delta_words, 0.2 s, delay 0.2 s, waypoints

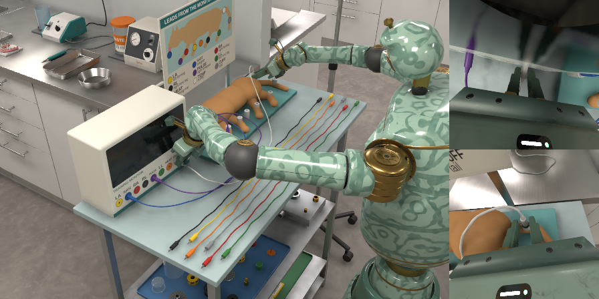R 107 930 1802, -75 58 32, 40 1 92, 21. L -152 948 1269, -35 89 28, 61 -1 80, 16. Base. Camera 1003, -1 58 81, 100 2 0

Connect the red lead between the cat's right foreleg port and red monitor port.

R right 2 up 2 near 1 tipaway 1 L right 3 up 1 near 1 tipaway 0 open 5 B500500500
